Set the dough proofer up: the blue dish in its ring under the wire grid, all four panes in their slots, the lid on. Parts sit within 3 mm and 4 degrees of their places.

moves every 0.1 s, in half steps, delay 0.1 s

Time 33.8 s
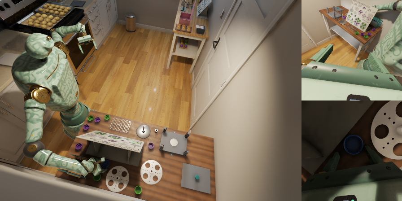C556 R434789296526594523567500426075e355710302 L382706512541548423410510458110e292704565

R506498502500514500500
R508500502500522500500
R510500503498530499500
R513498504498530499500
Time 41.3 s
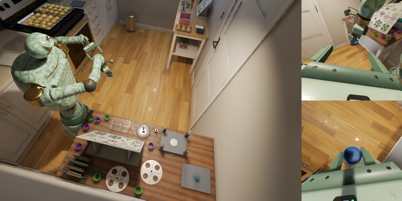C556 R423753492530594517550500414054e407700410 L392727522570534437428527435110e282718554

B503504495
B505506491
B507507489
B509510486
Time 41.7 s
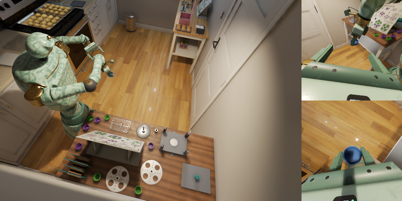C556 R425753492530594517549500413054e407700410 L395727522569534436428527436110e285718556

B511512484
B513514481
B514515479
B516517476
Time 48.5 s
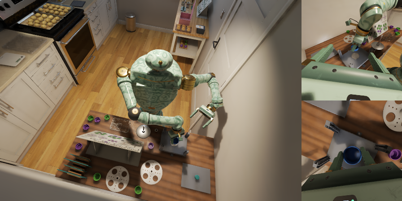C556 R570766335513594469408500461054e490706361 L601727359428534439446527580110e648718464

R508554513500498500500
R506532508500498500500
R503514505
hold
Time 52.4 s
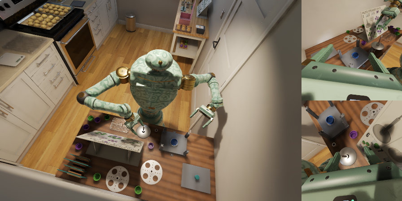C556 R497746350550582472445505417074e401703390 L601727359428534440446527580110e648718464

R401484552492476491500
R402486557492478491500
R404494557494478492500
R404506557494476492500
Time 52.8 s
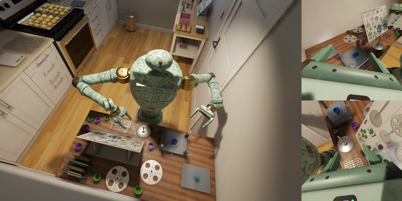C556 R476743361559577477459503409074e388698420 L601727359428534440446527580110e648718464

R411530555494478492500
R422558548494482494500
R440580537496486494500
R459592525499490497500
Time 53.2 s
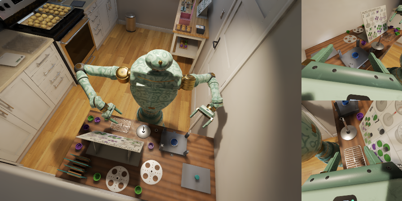C556 R458749373566573483474501403074e387692443 L601727359428534439446527580110e648718464

R477584514
R490562505499498502500
R497536503
R499516502
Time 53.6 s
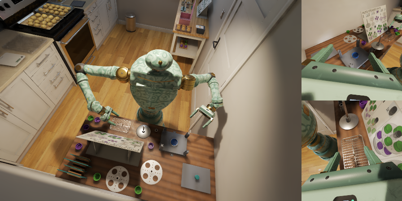C556 R452766376568571485479500402074e387693442 L601727359428534439446527580110e648718464

hold
hold
R500498500
hold
hold
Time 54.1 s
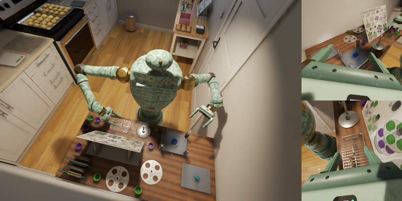C556 R452768376568572485479500402074e387694442 L601727359428534439446527580110e648718464

R500498500
hold
R500498500
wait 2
R507516498500500500460
R514534496501500498460
R518548495501500498469
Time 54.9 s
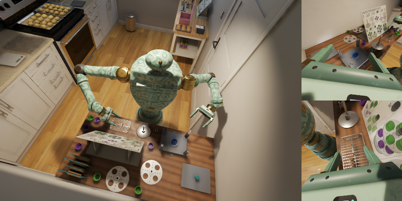C556 R452768376568572485479500402059e387694441 L601727359428534439446527580110e648718464

R519550493500500500500
R518544495
R513532498
R508516501
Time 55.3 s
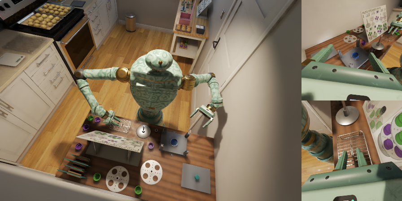C556 R456779374569571486479500402028e387699433 L601727359428534439446527580110e648718464

hold
hold
hold
R500500500500500500472
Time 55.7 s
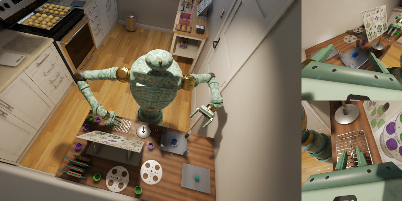C556 R457781374569571486479500402028e387700432 L601727359428534439446527580110e648718464

hold
hold
hold
R500490500
R500470500
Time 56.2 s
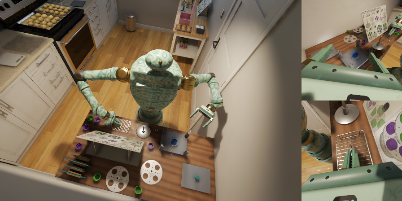C556 R457781374569571486479500402004e387700432 L601727359428534439446527580110e648718464

R502442501
R505416497
R511402497
R519396493
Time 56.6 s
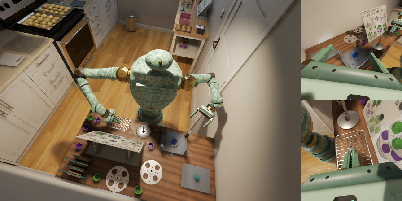C556 R458770374568572485479500402004e386696437 L601727359428534439446527580110e648718464

R531398489
R547404486
R565420481
R584444474
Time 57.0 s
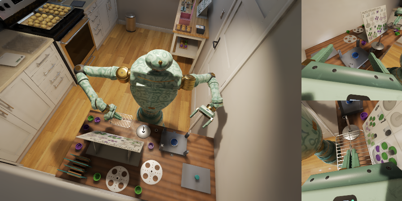C556 R464749372568572485479500402004e386693439 L601727359428534439446527580110e648718464

R596468470e506522397
R603486468e518516378
R605494468e531516371
R605498468
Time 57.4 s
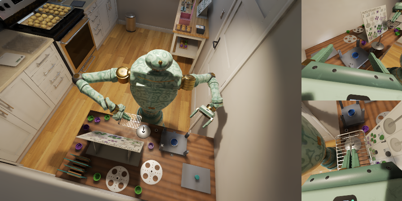C556 R483741366568572486479500402004e388697418 L601727359428534439446527580110e648718464

R603498468500500500500
R605498468
R605496466498500499500
R603496466
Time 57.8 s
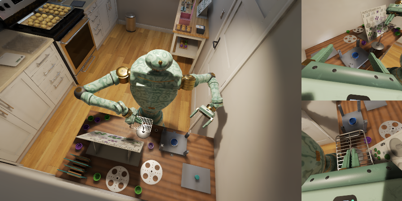C556 R505740360568572486479501402004e399701391 L601727359428534439446527580110e648718464

R603498468
R603498468e593502419
R603498466
R605498466
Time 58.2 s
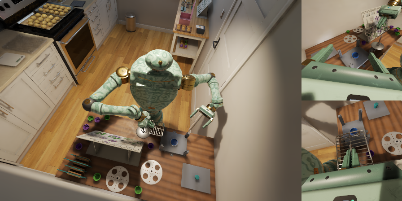C556 R527740353568572486479500402004e418703372 L601727359428534439446527580110e648718464

R605500466
R603500466
R598510468
R594528469497500501500
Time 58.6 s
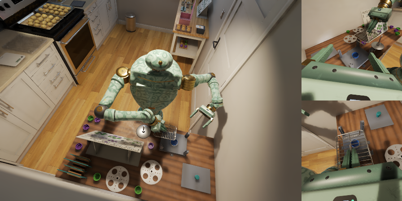C556 R549739346568572486479501402004e440704360 L601727359428534439446527580110e648718464

R582554474
R564578478
R540592486
R522596490
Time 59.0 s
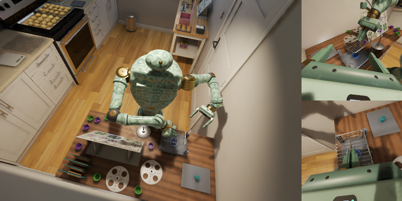C556 R567749341567572486479500402004e458709358 L601727359428534439446527580110e648718464

R510584495
R503562499
R498536499
hold
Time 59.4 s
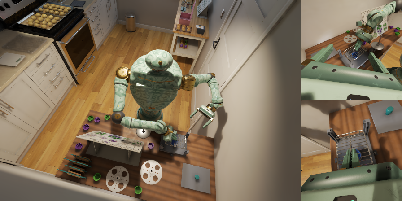C556 R571766339568572485479500402004e462719360 L601727359428534439446527580110e648718464

hold
hold
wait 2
R497500501
hold
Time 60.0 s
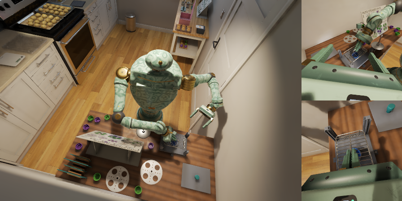C556 R570768339568572485479500402004e462720361 L601727359428534439446527580110e648718464

hold
R500500500
hold
R500502500
R501514503
R503528503501502498500
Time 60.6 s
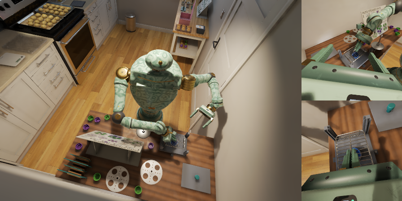C556 R570768339568572485479500402004e462721361 L601727359428534439446527580110e648718464

R504530501
R502526501
R500514500
hold
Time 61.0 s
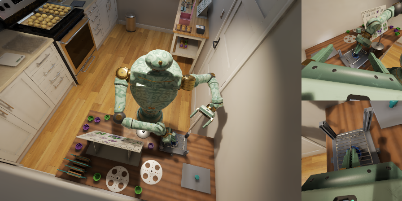C556 R571775339568572485478500402004e463725362 L601727359428534439446527580110e648718464

hold
R499500502500500500520
hold
hold
hold
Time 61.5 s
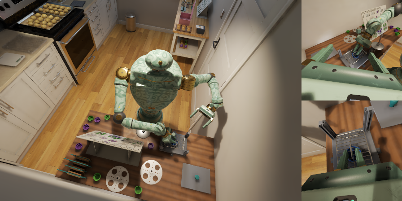C556 R571775340568571485478500402024e463725362 L601727359428534439446527580110e648718464

R500496500
R500478500
R497458501e494468487
R480442502500502500500e477460486
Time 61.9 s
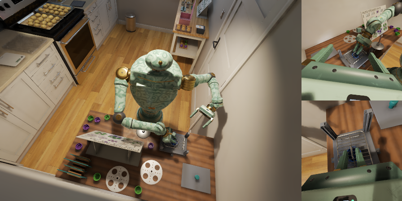C556 R571772340568572485478500402024e463724362 L601727359428534439446527580110e648718464

R458436506500506500500
R431440507498510499500
R408450511498512499500
R395462513501512498500
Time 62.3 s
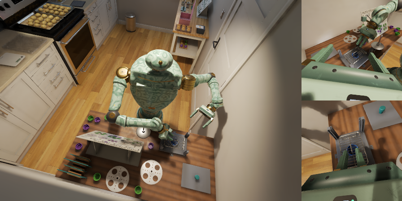C556 R560759341567571480473499404024e454717360 L601727359428534440446527580110e648718464

R392470516501510498500
R391476518500508500500
R391478520500506500500
R390482522500504500500e398476558
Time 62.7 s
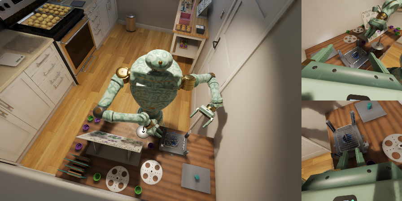C556 R537753344567570475466499406024e432713366 L601727359428534439446527580110e648718464

R390484523500502500500e401472567
R392486524500502500500e404472576
R392488524e409472587
R390488523
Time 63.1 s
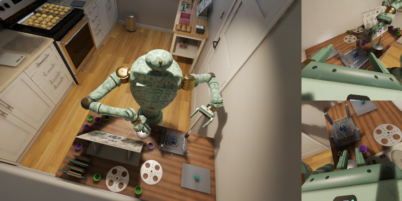C556 R514749348566570473464499407024e410708380 L601727359428534439446527580110e648718464

R389488525502500501500
R391490526502502501500
R391492526500504500500
R389492525500506500500
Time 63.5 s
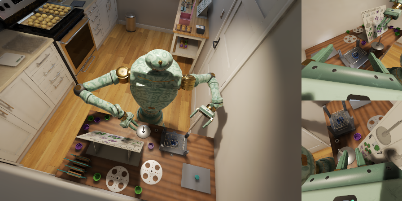C556 R491747354566570473463499407024e394702402 L601727359428534440446527580110e648718464

R389492525500506500500
R389492525499508497500
R389494525499512497500
R387496525500514500500
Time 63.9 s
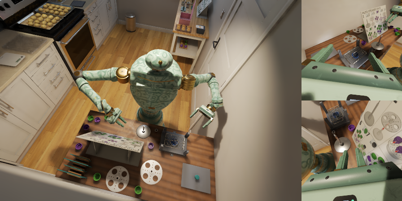C556 R468745359565569469458499409024e387696428 L601727359428534440446527580110e648718464

R389496525500516500500e508480607
R388498527499520497500
R388498527499522497500
R388500527499524497500
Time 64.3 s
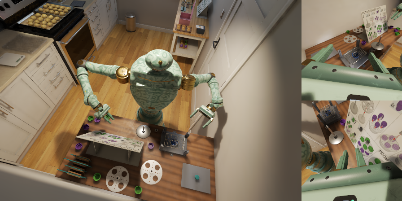C556 R444744364561568460446499416024e388692451 L601727359428534440446527580110e648718464

R388500527499526497500
R388502527499528497500e527496565
R388502527499528497500e525504552
R390502528499524497500e522506543
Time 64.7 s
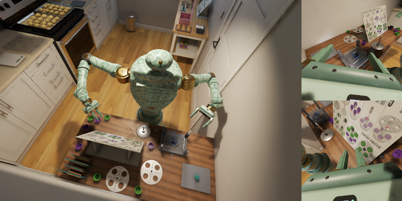C556 R421744370554566448431499428024e394689467 L601727359428534439446527580110e648718464

R390502528498522499500e517506531
R388504527498520499500e511506518
R390504528500518500500e504506508
R390506528501512498500e496510494
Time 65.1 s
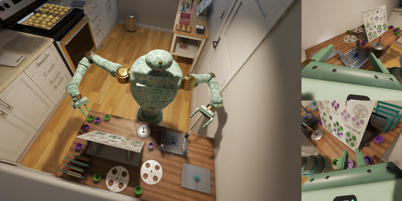C556 R397745376546565439420499439024e398691474 L601727359428534440446527580110e648718464

R391506526500508500500
R393508525500506500500
R398508524
R416506519500502500500
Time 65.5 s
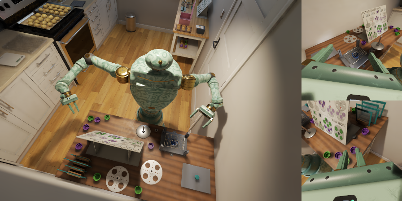C556 R374746382543564436417500444024e396692472 L601727359428534439446527580110e648718464

R439504512
R469504505501502503500
R491502501
hold
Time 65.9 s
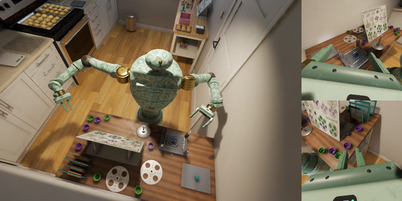C556 R363747384542564436416500445024e393693465 L601727359428534439446527580110e648718464

hold
hold
B498497505
B496493513
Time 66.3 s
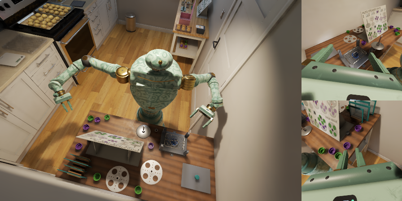C556 R363747384542564436416500445024e393693465 L601727359428534439446527580110e648718464

B493487523
B490482531
B487477540
B485473548
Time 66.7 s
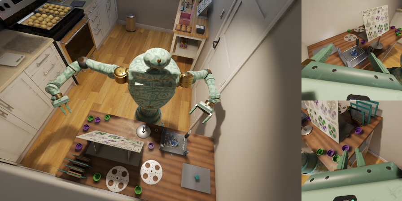C556 R363747376546564439421500439024e387693461 L601727368433534434440527575110e642718474

B483469554
B481466559
B480463564
B480461567
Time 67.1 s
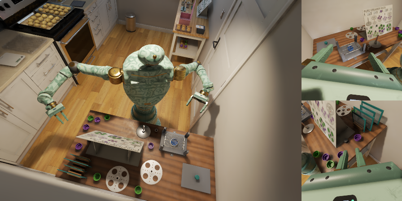C556 R363747358556564448432500427024e374693447 L600727390444534424428527564110e624718499

B480461568
B479460569
B479461568
B480463565
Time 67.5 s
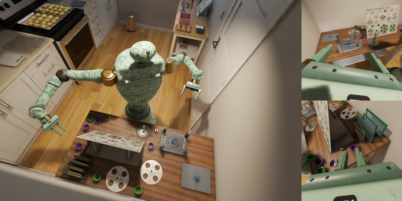C556 R368747336565564460448500415024e361693425 L593727416461534415417527549110e595718527

B481465561
B483468556
B484471550
B486475543
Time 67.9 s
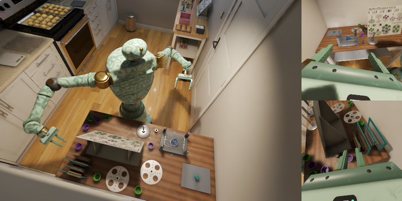C556 R375747319571564472464500407024e353693404 L583727436477534409410527533110e564718547

B489480535
B492486526
B495491517
B497496508
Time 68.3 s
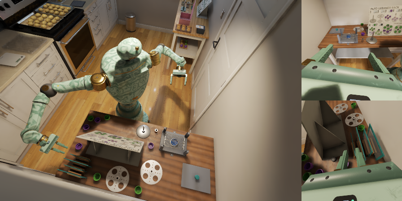C556 R380747310574564479473500404024e349693391 L576727447486534407407527524110e544718556

hold
hold
hold
hold
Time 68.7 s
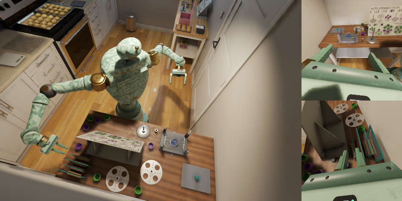C556 R381747309574564480474500404024e349693390 L576727448486534407407527524110e542718557

hold
hold
R511508487
R524518470503500499500
R539530450504498499500
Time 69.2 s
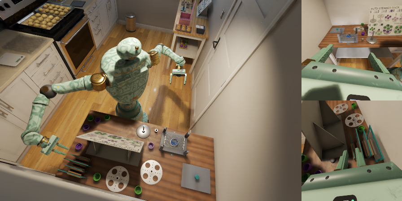C556 R382748308574564480474500404024e350693389 L576727448486534407407527524110e542718557

R544538441504498499500
R536544453
R523548474
R521550488500500500500
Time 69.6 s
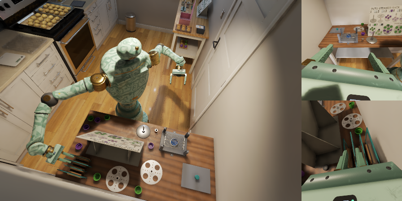C556 R391757297575564482475503403024e356695375 L576727447486534407407527524110e542718557

R526548491
R527542494
R522532497
R511516499
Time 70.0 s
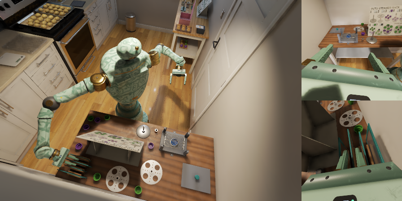C556 R396767296575564483475503403024e360697369 L576727448486534407407527524110e542718557

hold
R500500500
hold
R500500500500500500476
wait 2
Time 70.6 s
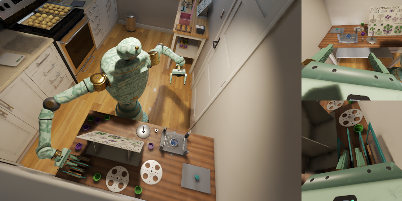C556 R397768295575564482475503403024e361697368 L576727448486534407407527524110e542718557

hold
hold
R501498504500502500500
R502498507500506500500
R503498509500508500500
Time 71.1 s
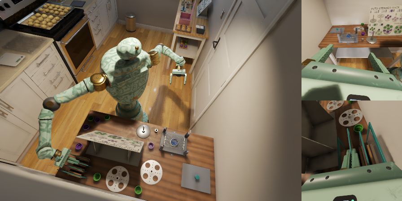C556 R397768296575564482474503403003e360697368 L576727448486534407407527524110e542718557

R503498509501510498500
R503498509501510498500
R503498511500510500500
R503496509500508500500
